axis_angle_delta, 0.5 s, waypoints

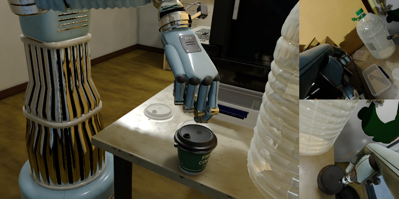R 704 -273 152, -21 16 -96, 81 -52 -26, 0, tips 16 72 126, 16 106 127, 7 69 81, -9 63 72, -20 61 63. L 486 49 450, 0 0 -100, -100 0 0, 108, tips 16 -23 126, 25 -155 127, 6 -155 127, -11 -156 122, -28 -156 103. Camera 879 -752 410, -46 78 -43, 85 52 4

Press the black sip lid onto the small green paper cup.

right position: 0.6 1.7 -3.0; rotation: -0.27 -0.52 0.81 25.6; thumb: 0.0 0.1 0.1; index: 0.0 0.0 0.0; middle: 0.0 0.0 0.0; ring: 0.0 0.0 0.0; little: 0.1 0.0 0.0
left position: 0.0 0.0 0.0; rotation: 0.59 -0.80 0.12 0.1
